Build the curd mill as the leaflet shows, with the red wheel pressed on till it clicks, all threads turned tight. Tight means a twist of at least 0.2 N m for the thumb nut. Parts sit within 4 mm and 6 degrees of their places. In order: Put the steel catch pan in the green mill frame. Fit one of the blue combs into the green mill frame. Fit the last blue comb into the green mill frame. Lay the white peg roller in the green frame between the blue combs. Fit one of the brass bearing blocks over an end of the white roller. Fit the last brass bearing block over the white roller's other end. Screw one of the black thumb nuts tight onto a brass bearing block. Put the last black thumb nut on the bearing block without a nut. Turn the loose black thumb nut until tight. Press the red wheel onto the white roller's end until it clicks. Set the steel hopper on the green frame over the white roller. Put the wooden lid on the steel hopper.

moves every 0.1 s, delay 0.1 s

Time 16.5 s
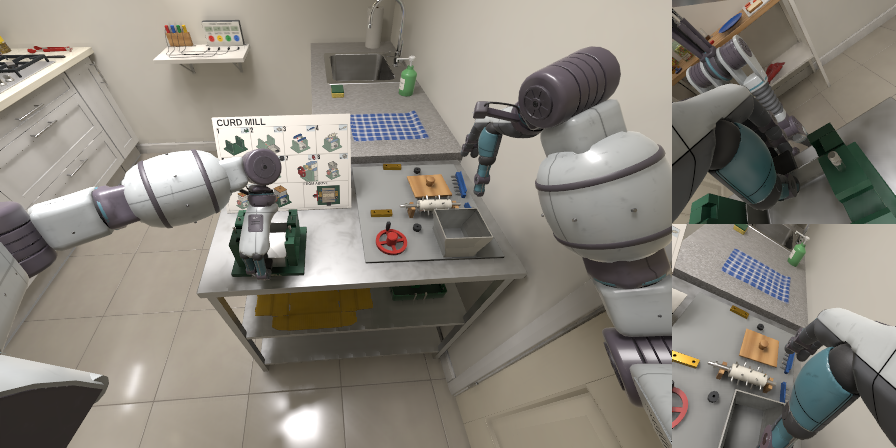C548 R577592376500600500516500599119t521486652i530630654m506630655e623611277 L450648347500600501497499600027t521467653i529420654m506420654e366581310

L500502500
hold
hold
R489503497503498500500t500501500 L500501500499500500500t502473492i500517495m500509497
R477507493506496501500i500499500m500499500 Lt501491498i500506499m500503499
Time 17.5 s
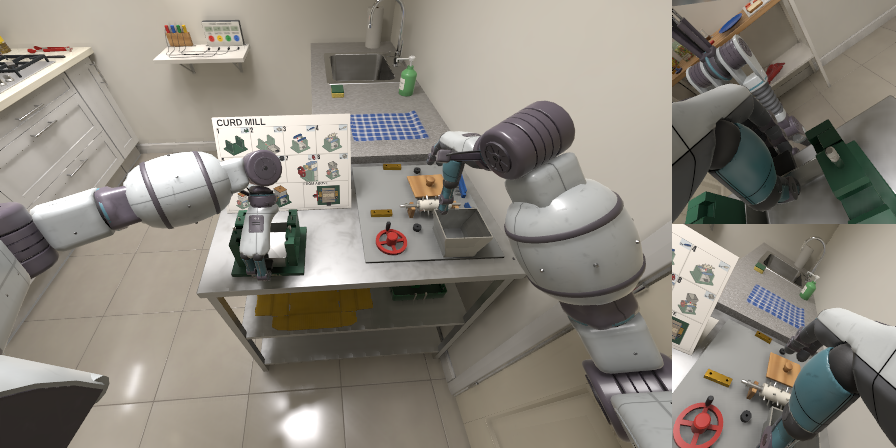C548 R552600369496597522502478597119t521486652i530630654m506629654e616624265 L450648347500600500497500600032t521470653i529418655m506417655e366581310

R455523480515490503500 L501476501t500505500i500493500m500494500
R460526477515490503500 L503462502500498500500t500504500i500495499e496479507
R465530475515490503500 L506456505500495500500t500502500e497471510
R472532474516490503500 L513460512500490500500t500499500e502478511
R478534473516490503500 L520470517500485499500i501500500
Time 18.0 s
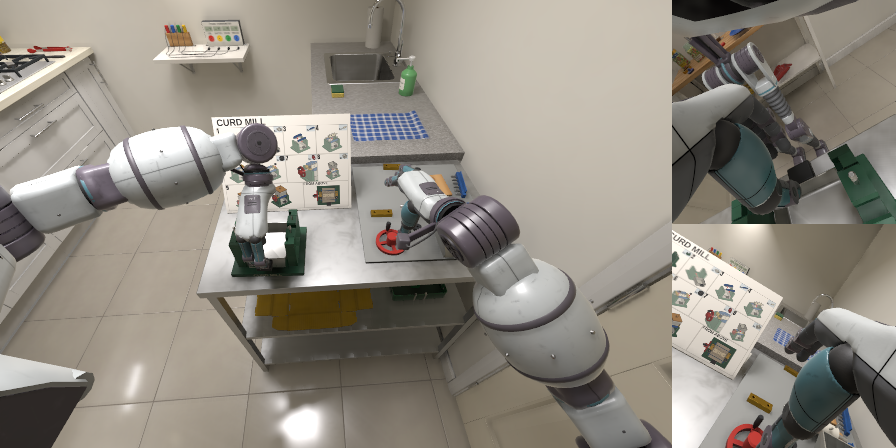C548 R531613358485587547486451586119t521487652i530629654m506629655e613638239 L453629350500600501489499599041t521473653i529412654m506412655e365572314

R483539472516489503500 L523482520499482499500
R487539472516489503500 L523485522500481499500
R492539471515490503500 L523487521500481499500
R495538471514491503500 L523488520500481498500
R497532476512492502500 L523489520501481498500
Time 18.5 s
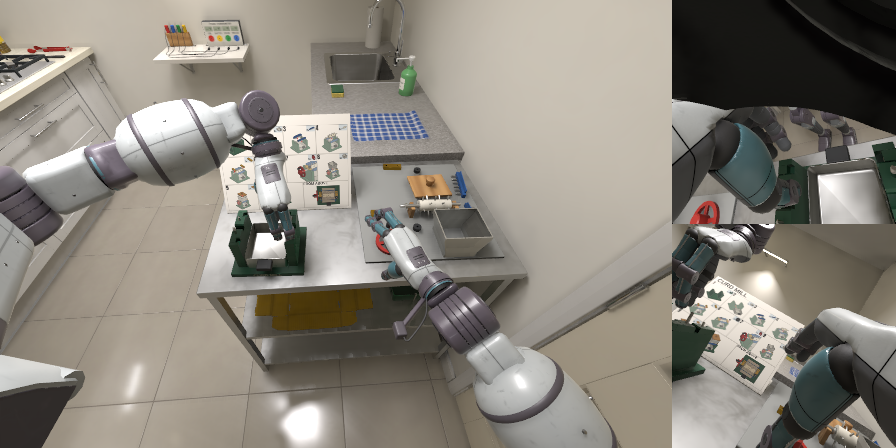C548 R524630345472572564476430567119t521487652i530629654m506629655e614640208 L464621359501600500459500591040t521472653i530412654m506411655e369571318

R499523484508494502500 L523491520501482499500
R500513493504497501500 L523494521500482499500
L523496522500481498500
L523498521501481498500
L522500520501481499500
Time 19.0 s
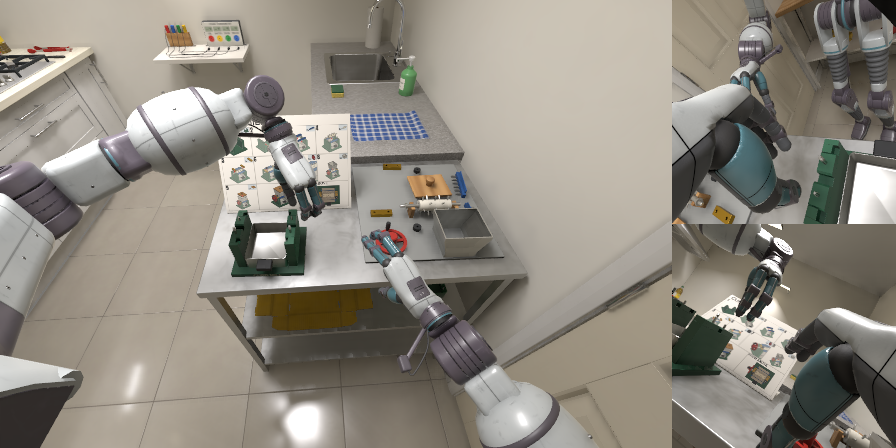C548 R523638339466564569473423558119t521487652i530629654m506629655e613639193 L478617371503600501428501569040t521472653i530412654m506411655e376572322

L522501520501481499500
L523502520501482498500
L523505521501482498500
L523507521501481498500
L523508520501481498500
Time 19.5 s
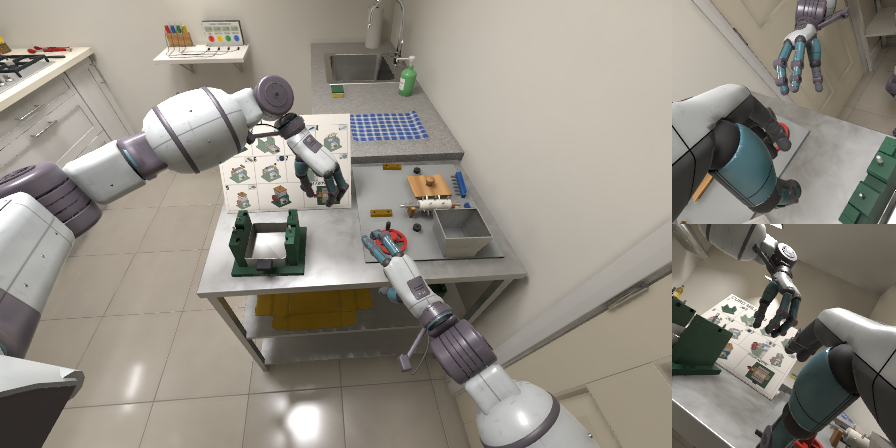C548 R523638339466564569473423558119t521487652i530629654m506629655e613639193 L490619383504600502408503540040t521472653i530412654m506411655e381575325

L523508520501481499500
L522509519500482499500
L521508518501483498500
L517507515501486498500
L511505510501491499500
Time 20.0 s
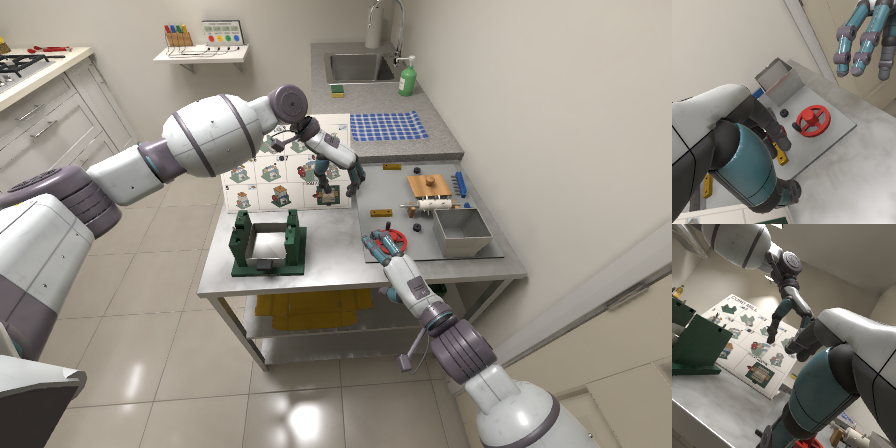C548 R523638339466564569473423558119t521487652i530629654m506629655e613639193 L502622393505600502401505509040t521472653i530412654m506411655e386578327

L506503505501495500500
hold
hold
hold
hold
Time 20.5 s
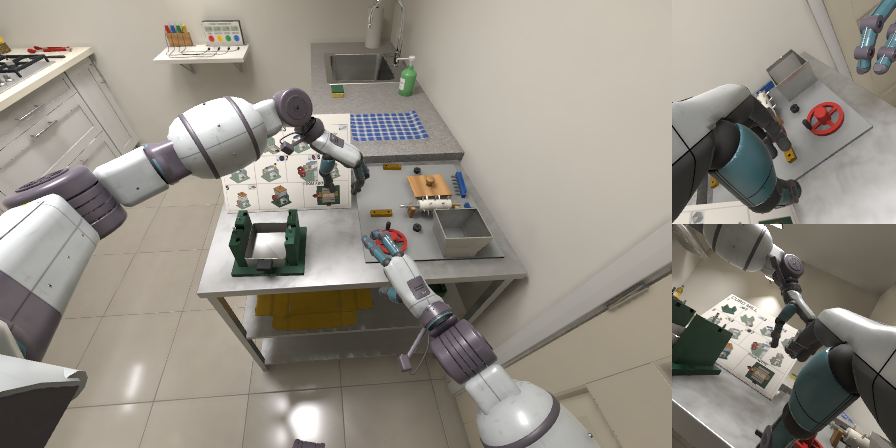C548 R523638339466564569473423558119t521487652i530629654m506629655e613639193 L503623394505600503400505505040t521472653i530412654m506411655e387578328

hold
B501500496
B504499485
B508497469
B512496453
B515495441
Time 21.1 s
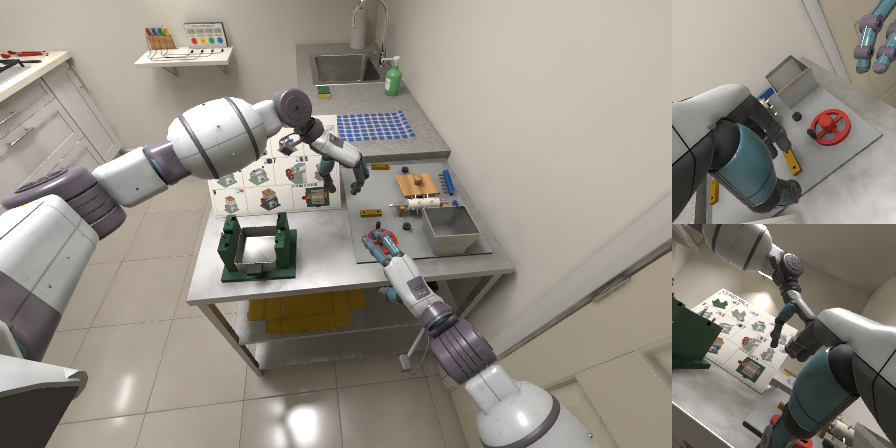C548 R523638339467564569472423558119t521487652i530629654m506629655e614639194 L504623394506600504400505505040t521472653i530412654m506411655e387579328

B517494434
L500500500500500500500 B517494431
B517494432
B516495438
B513496449
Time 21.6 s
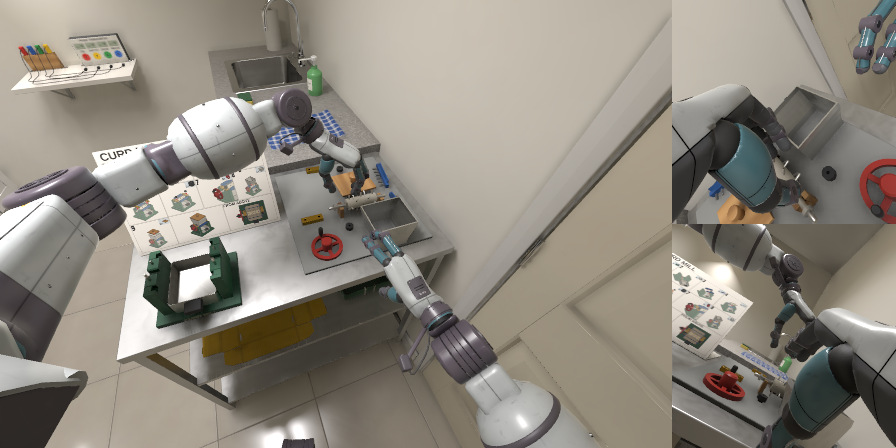C548 R523638339466564569473423558119t521487652i530629654m506629655e613639193 L503623394505600503400505505040t521472653i530412654m506411655e387578328

B509497462
B505498477
hold
hold
hold
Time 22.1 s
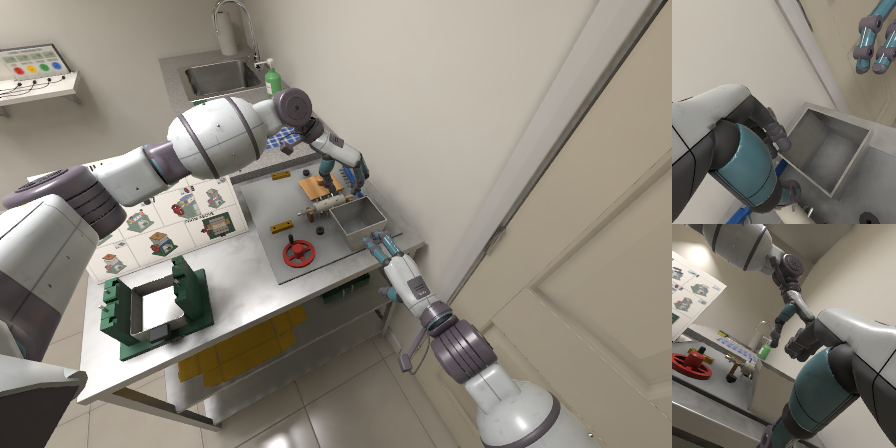C548 R523638339466564569473423558119t521487652i530629654m506629655e613639193 L503623394505600503400505505040t521472653i530412654m506411655e387578328

hold
L501501501
hold
hold
hold
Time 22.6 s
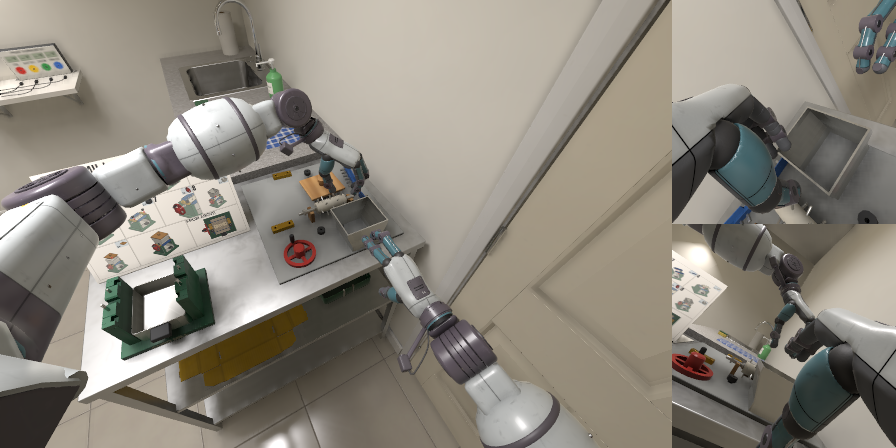C548 R523638339466564569473423558119t521487652i530629654m506629655e613639193 L503623394505600503400505505040t521472653i530412654m506411655e387578327

hold
Lt500503501i499495502m500503498
Lt500514502i497483503m501518487
Lt500528501i494471501m502532465
Lt500534498i493468497m502527452
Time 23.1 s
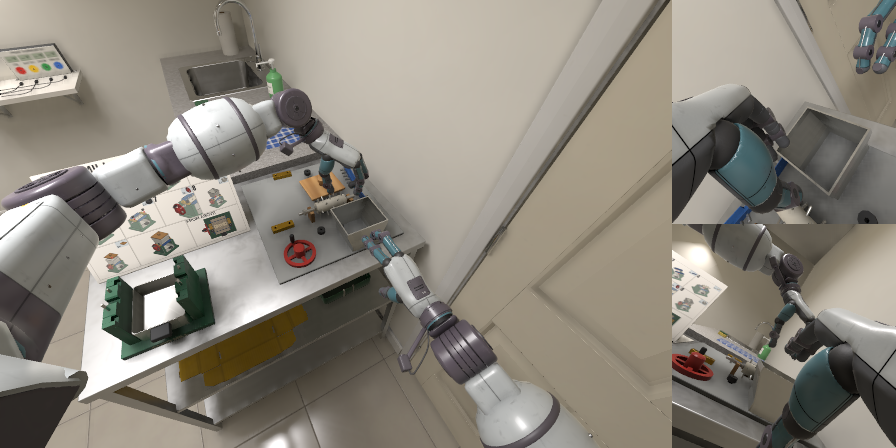C548 R523638339466564569473423558119t521487652i530629654m506629655e613639193 L503623394505600504400505505054t521487655i527393657m506433637e387579328

Lt501527497i495477496m502513457
Lt500515497m501501478
Lm500501490
Lm500501496
hold
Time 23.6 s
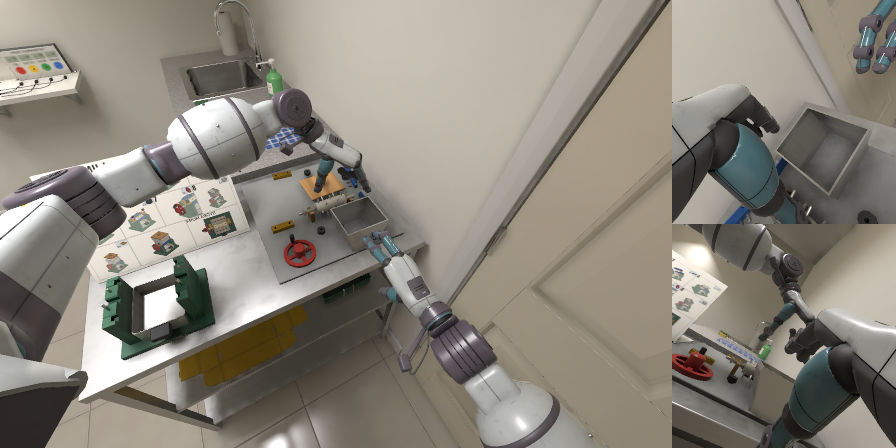C548 R523638339466564569473423558119t521487652i530629654m506629655e613639193 L503623394505600504400505505084t521514652i522373654m508446594e387578328

Lm500500499
hold
L501500501500499500500t500492502i499504501
L502501502500498500500t500488502i499507501
L504502504500497500500t500487501i499509501
L506502505500496500500t500489500i500508499
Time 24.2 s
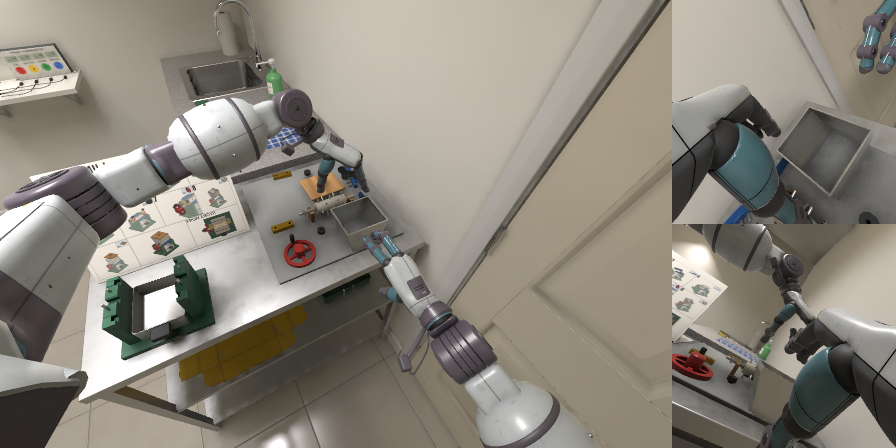C548 R523638339466564569473423558119t521487652i530629654m506629655e613639193 L504623395505600504400505502067t521502654i521384656m508446593e387579328

L507502506500494499500t500491499i500504498
L508503507500493499500t500490500
L509504508500492500500t500490500i500503499
L511504509500491500500t500489500i500507500
L511504509500491499500t500490500i500510500
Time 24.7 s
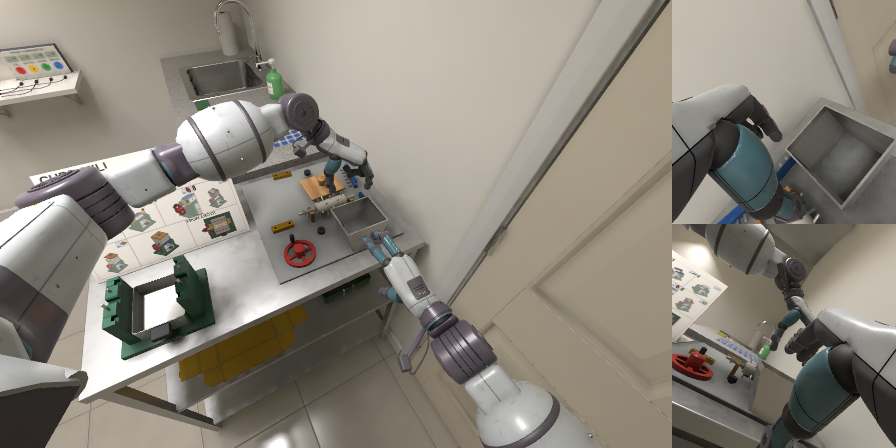C548 R523638339466564569473423558119t521487652i530629654m506629655e613639193 L509625399505600504401506488047t521487653i521392655m508446593e391580329

L511505509500491499500t500490500i500510500
L510504510500491499500t500491500i500510500
L510503509500491499500t500492500i500510500
L511504509500491499500t500492500i501511500
L511504509500491500500t500491500i501511500
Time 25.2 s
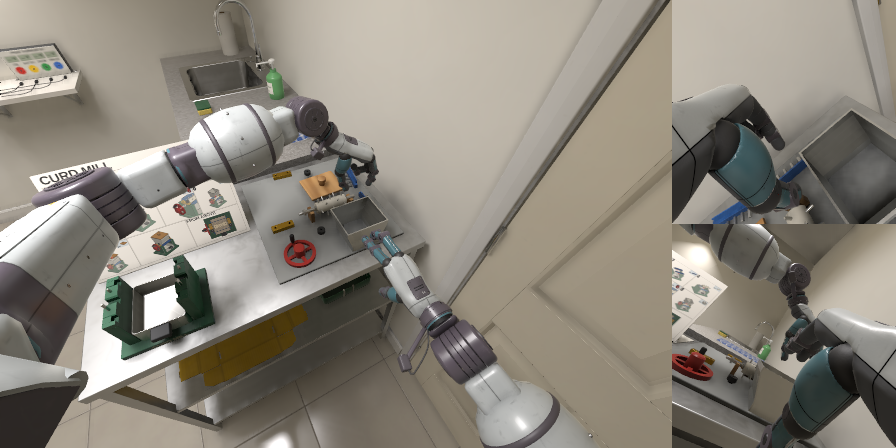C548 R523638339466564569473423558119t521487652i530629654m506629655e613639193 L515627404506600503404507472025t521473653i522408655m508446593e395581331

L510504510501492500500t500491500i501511500
L510503510501492499500t500498499i500504499
L511505509500491499500t501487497i502514497m500500497e508500504
L511505509500491499500t500499500i500502500m500499500
L510506509500491500500t500500501i500500501m500500501
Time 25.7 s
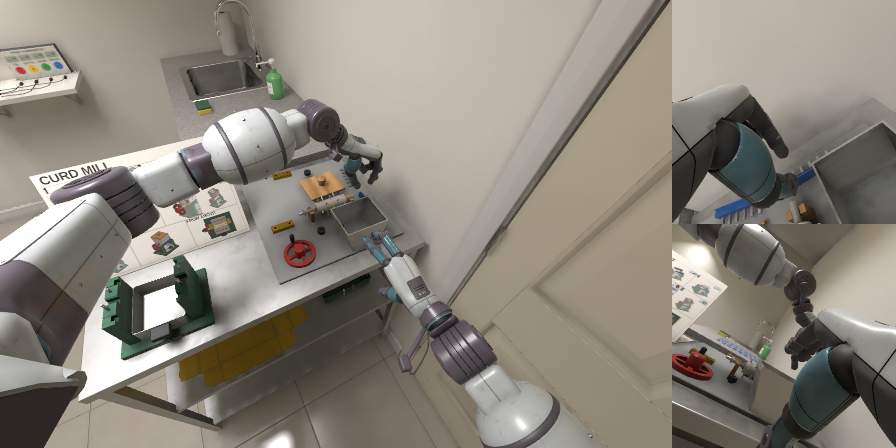C548 R523638339466564569473423558119t521487652i530629654m506629655e613639193 L521629410507600504410508456005t522460652i524424653m508446591e400582333

L510511509500491500500t500496499i500504499m500500501
L510515508500492499500t502480494i503519494m500500496
L508520507500493499500t500500501i500499500m500500501
L506522505501495500500t500496499i500502500m500500499
L503522503501497500500t499512503i498489504m500500503
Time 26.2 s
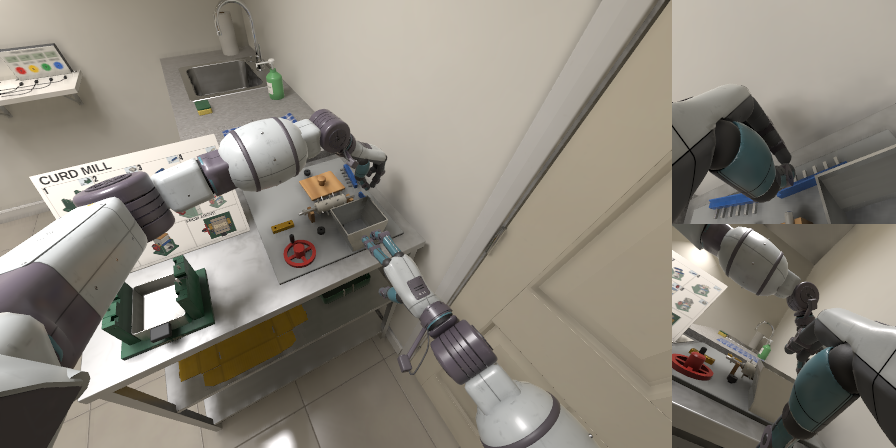C548 R523638339466564569473423558119t521487652i530629654m506629655e613639193 L525638414507600504417508444000t522455652i524427653m508446592e405586333

L501520501
L500518500
L500513500
L500510500
L500507500
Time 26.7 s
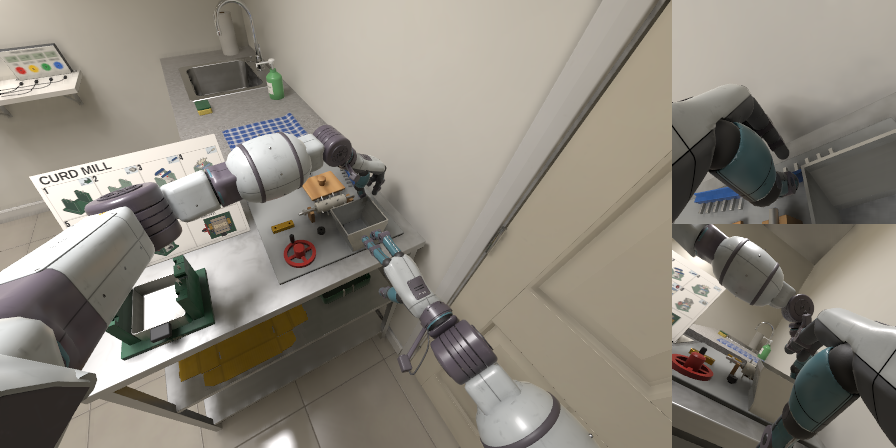C548 R523638339466564569473423558119t521487652i530629654m506629655e613639193 L525647414507600505418508444009t521463653i523421655m509446593e407590332

hold
hold
hold
L502507498
L504513496499501499500
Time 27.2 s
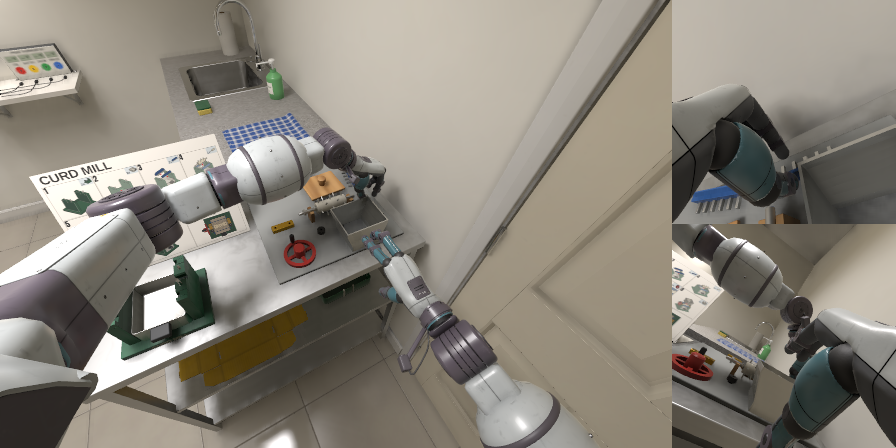C548 R523638339466564569473423558119t521487652i530629654m506629655e613639193 L526649414507600505418508444010t521463653i523421655m509446593e407591332

L503517496e503505498
L501515499e502503499
L500510500
hold
hold
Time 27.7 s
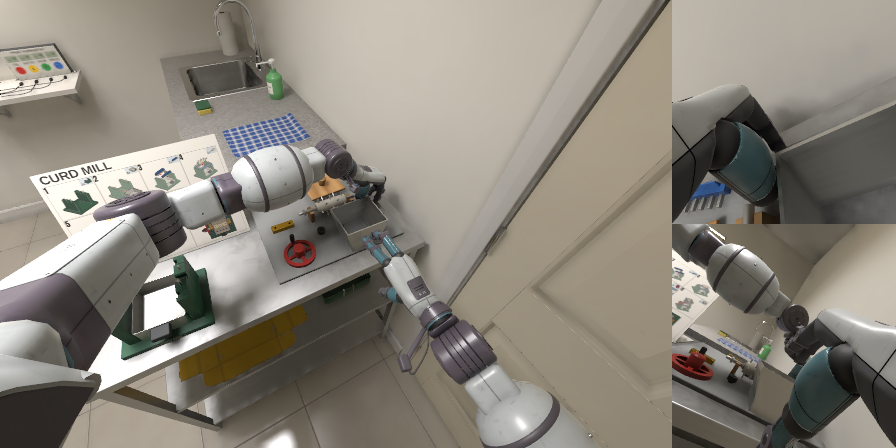C548 R523638339466564569473423558119t521487652i530629654m506629655e613639193 L527655413508600504417509444010t521463653i523421655m509446593e408593331

hold
Lt500498500i500503500
Lt500494500i501506500
Li501507500
Lt500495500i501507500
Lt500496500i501507500
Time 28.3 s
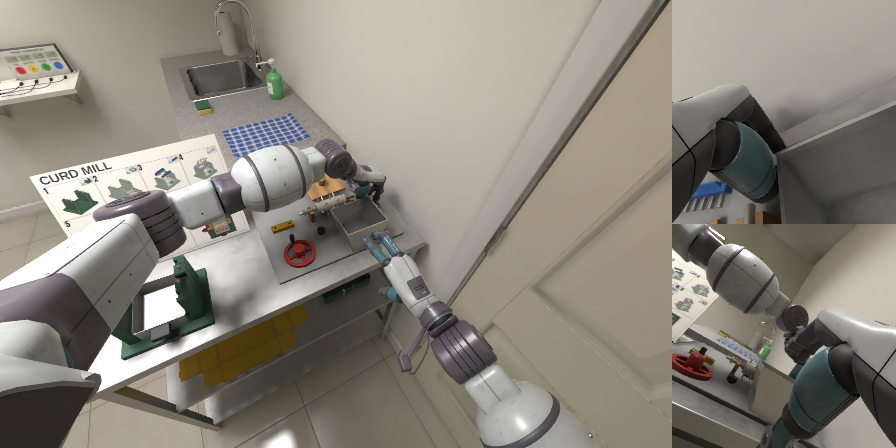C548 R523638339466564569473423558119t521487652i530629654m506629655e613639193 L527655413508600504417509444002t521458653i524427655m509446593e408593331

Lt500499500i500503499
Lt501493498i501507497m500500498
Lt501487496i502513495m500501496
L500498500t502483494i503516494
L500489500m500500496
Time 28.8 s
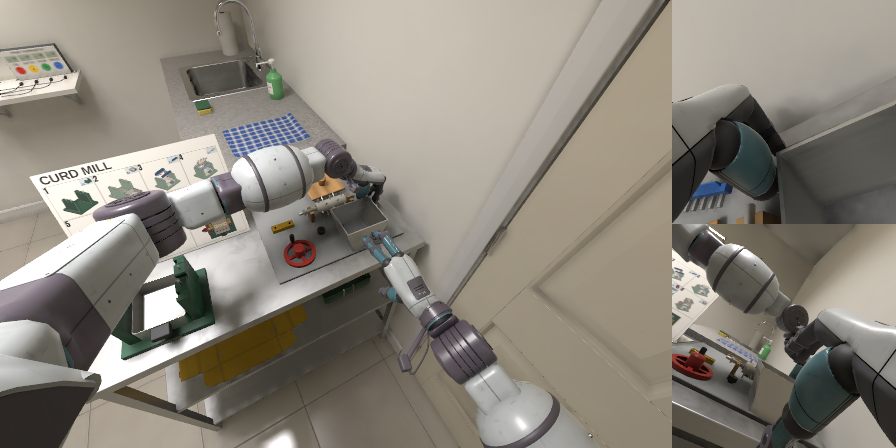C548 R523638339466564569473423558119t521487652i530629654m506629655e613639193 L527655413508600504417509444000t521457653i524430655m509446590e408593331

L500476500i503517494m500500496
L500462500m500500496
L499453499500501500500m500500496
L494450496500503501500
L487451493500504501500m500500496e483476504
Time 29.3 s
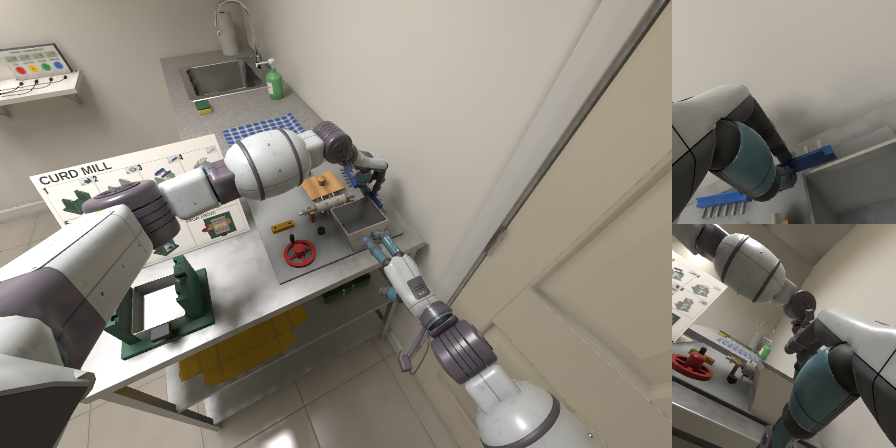C548 R523638339466564569473423558119t521487652i530629654m506629655e613639193 L526637413508600504417509445000t521456653i525430655m509446584e404585333

L478456488499507500500e474477499
L469462482499510500500m500499497e468481493
L461474477499513500500e463487487
L457483475499515500500e462490483
L454493473499515501500m500499498
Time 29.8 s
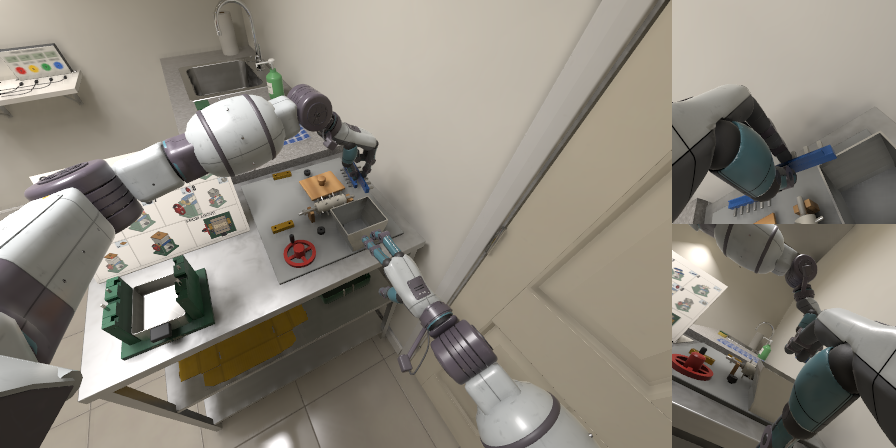C548 R523638339466564569473423558119t521487652i530629654m506629655e613639193 L511618403508600504409509460000t521456653i525430655m509445580e387576328

L454496473499515501500
L454499473498516501500
L454500473498516500500
L453500473499516500500
L453500472499516501500
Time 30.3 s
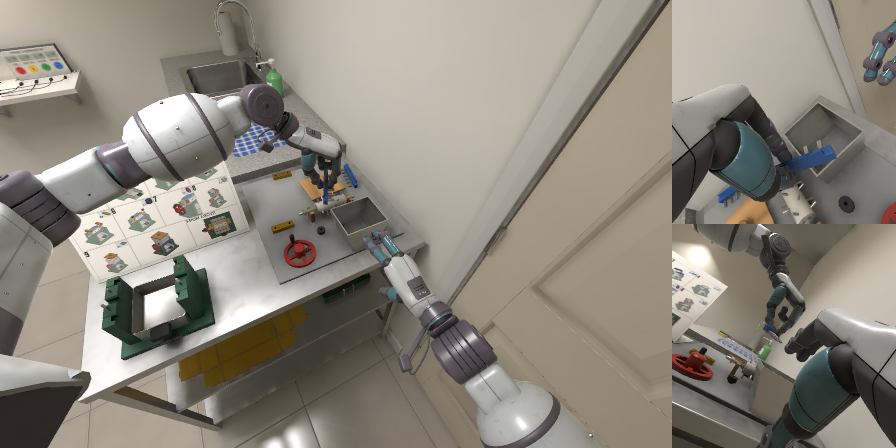C548 R523638339466564569473423558119t521487652i530629654m506629655e613639193 L489616390508600502401508485000t521456653i525430655m509444578e371575318

L453500472498516501500e472490477
L454501472498516501500
L454500473499516501500
L454500473499516500500
L453500473498515500500
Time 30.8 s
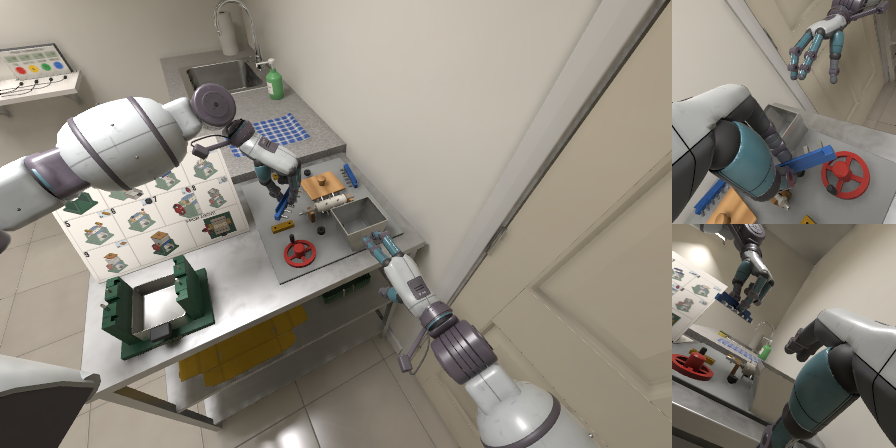C548 R523638339466564569473423558119t521487652i530629654m506629655e613639193 L461615374507600500402507517000t521456653i525430655m509444578e353569301

L453501473498515501500
L453500473498516501500
L454500472498516501500e481484477
L454500472499516500500
L454500473499516500500
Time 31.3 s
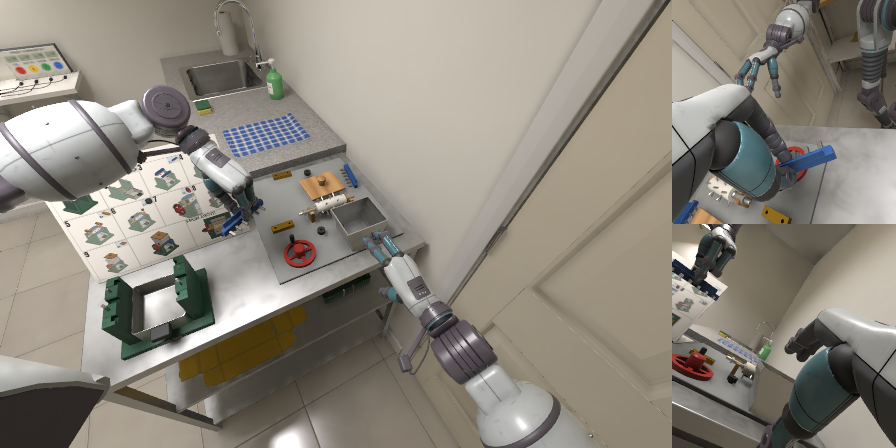C548 R523638339466564569473423558119t521487652i530629654m506629655e613639193 L437615358506600497410507544000t521456653i525430655m509444578e342562287

L453500473498516500500
L453500472498516501500
L453500472499515501500
L454501473499515500500t503484495
L454503472498516500500
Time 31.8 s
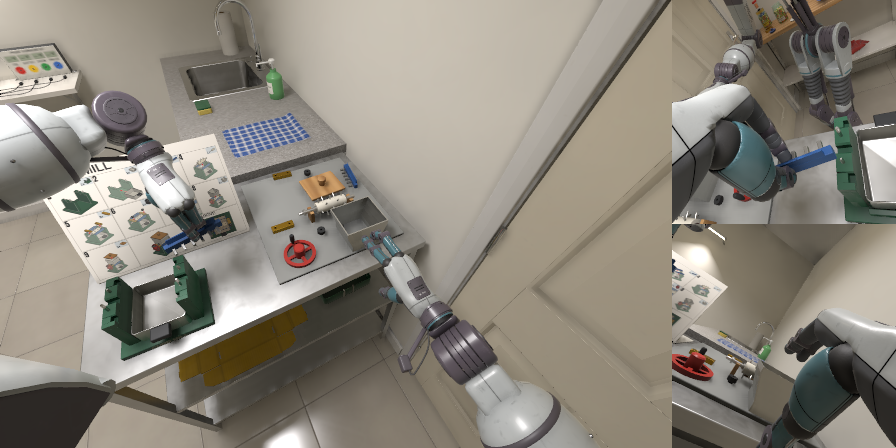C548 R523638339466564569473423558119t521487652i530629654m506629655e613639193 L412615344506600496427507568000t521456653i525430655m509444578e334553273

L454505473498516501500
L457511475499515501500
L463518478499513500500
L476522486499508501500
L490521495
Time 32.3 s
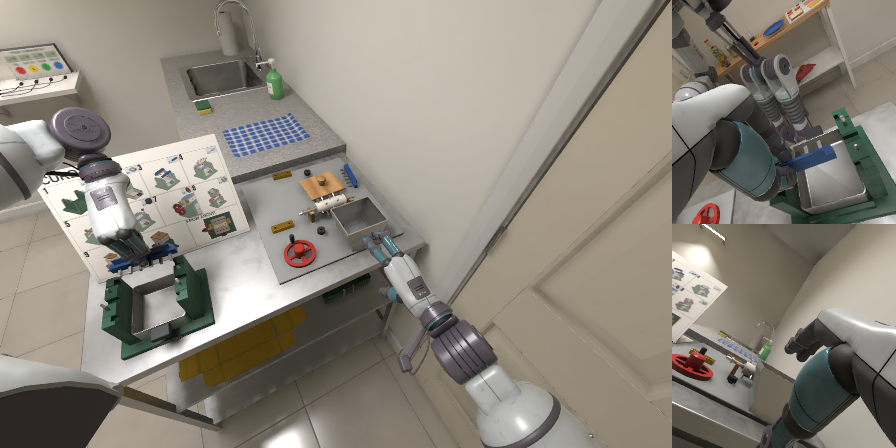C548 R523638339466564569473423558119t521487652i530629654m506629655e613639193 L390621331505600493447509584000t522456653i525430655m509444578e330546263

L498514499
hold
L500500500
hold
hold
